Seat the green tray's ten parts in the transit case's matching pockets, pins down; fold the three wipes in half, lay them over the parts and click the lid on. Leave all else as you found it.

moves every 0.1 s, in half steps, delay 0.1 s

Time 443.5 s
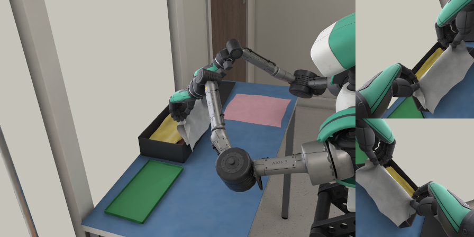C529 R509673600488599502402488513000t521550621i522563625m506547625r487551622l473552609e609673608 L492673559491599507576512436000t518452623i521441624m505454625r487451622l472449609e527661462

R470510512502500504500 L469510511503500502500
R470510512 L469510511
R470510512500500503500 L470510512502500504500
R470510512499500504500 L472508513
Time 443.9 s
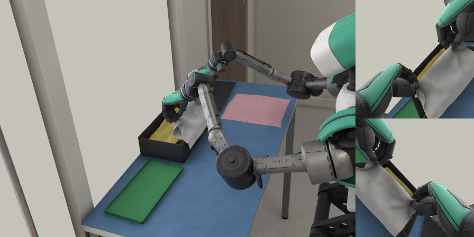C529 R503676603486599502402486513000t521550621i522563625m506547625r487551622l473552609e606673607 L485676561490599509576514436000t518452623i521441624m505454625r487451622l472449609e528661464

R471512511 L473510512502500504500
R474512510502500504500 L474512510503500502500
R478514508 L477514507
R480516510 L479516507503500502500
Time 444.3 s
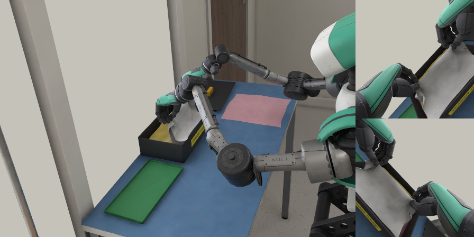C529 R497678605484599502402484513000t521550621i522563625m506547625r487551622l473552609e603673605 L479678564488599510576516437000t518452623i521441624m505454625r487451622l472449609e528660466

R481516508500500503500 L481516508
R479516507499500504500 L481518508
R481518508 L481516508500500503500
R481518508500502503500 L481518508502500504500
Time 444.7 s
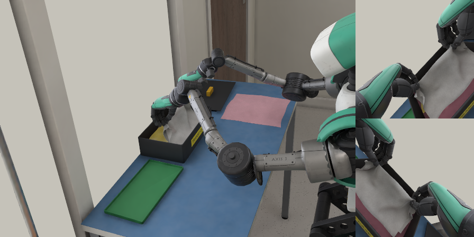C529 R492682607483598502402482513000t521550621i522563625m506547625r487551622l473552609e601673603 L475682566487599511576517437000t518452623i521441624m505454625r487451622l472449609e529661468

R482516506502502504500 L481518508
R482516506 L482516506
R484514508500500503500 L482514506502500501500
R485514506 L484514508
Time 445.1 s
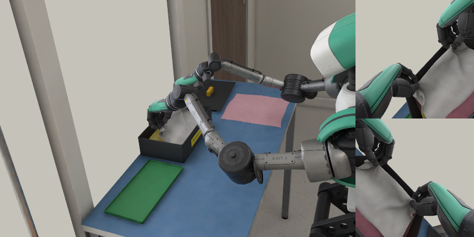C529 R488686609481598503403481514000t521550621i522563625m506547625r487551622l473552609e600674602 L471686567486598512575519437000t518452623i521441624m505454625r487451622l472449609e530662470

R485514506 L485514506502500501500
R484514505500500503500 L485512506
R485512506 L485512506502500504500
R488512506 L486510505
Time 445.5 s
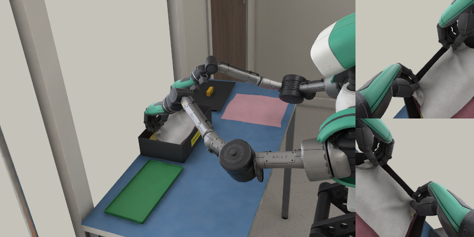C529 R485689610480598503403480514000t521550621i522563625m506547625r487551622l473552609e598674600 L468689569485598513575520437000t518452623i521441624m505454625r487451622l472449609e531661473

R492508504 L490508503
R494504501 L493504502
R497500500
L500500500
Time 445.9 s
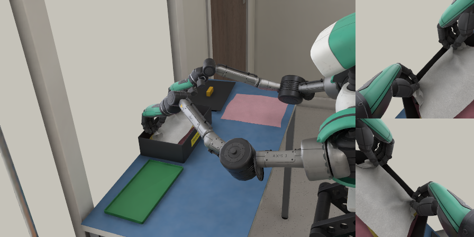C529 R483691611479598503403479514000t521550621i522563625m506547625r487551622l473552609e596674599 L465691570484598513575521437000t518452623i521441624m505454625r487451622l472449609e531662474

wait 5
Lt501475486
Rt497513492i498488496m499497497r500503500l499503500 Lt500483491i500509497m500503497r500497500l500497500
Rt496495500i499496499m499509500r500507500l499509500 Lt498502498i500501499m499491500r500493500l499491501
Rt495479502i499503500m499516501r500512500l500514500 Lt497518501i500494501m499484501r500481501l500483500
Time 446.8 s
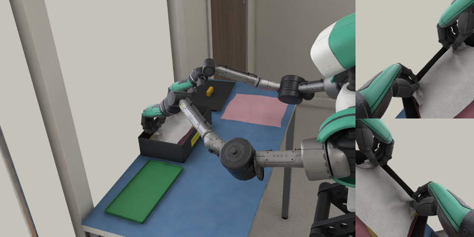C529 R483691611479598503403479514000t520550621i521563625m505547624r487552622l472554609e596674599 L465691570484598513575521437000t518452623i521440624m505453625r487449622l472447609e531662474

Rt495476504i500504501m499521502r501509500 Lt496522502i500493501m499480501r500485500l500487500
Rt496478503i500506501r500508500l500508500 Lt497520502i500493501m500485500
Rt498491501i500503500r500507500l500505500 Lt499509501m500493500r500497499l501496500
Ri500501500m500502500 Lt500502500i500499500
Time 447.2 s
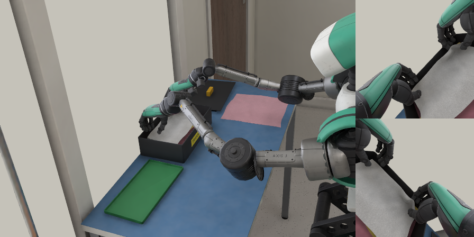C529 R483691611479598503403479514026t515526624i521567625m504567625r488564622l472568609e596674599 L465691570484598513575521437025t515473624i521433625m504433625r487433622l472433610e531662474

Rt500501500r500503500
Rm500499500
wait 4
R500498500 L500496500
R500494500 L500492500e497490498
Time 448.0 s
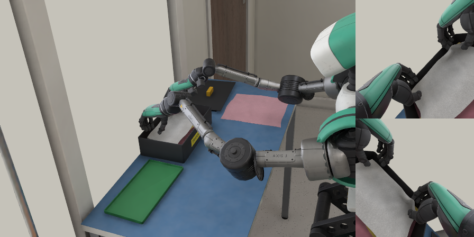C529 R483691611479598503403479514026t515526624i521568625m504567625r488568622l472570609e596674599 L465691570484598513575521437026t515474624i521433625m504432625r487433621l473431610e531662474

R498486499 L502486501
R500478497 L501478498501500498500
R501472498 L504472498
R504466498500498500500 L504468498
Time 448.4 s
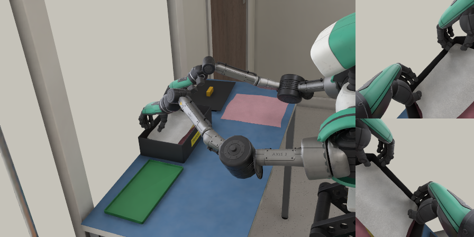C529 R482688611479598503403479514026t515526624i521568625m504567625r488568622l472570609e596673599 L465688570484598514575521437026t515474624i521433625m504432625r487433621l473431610e531660474

R508460496500498497500 L510462497498500499500
R512456494 L514454495497500498500
R515454494500500497500 L516452492497500498500
R515458494501500496500 L515458491498498496500
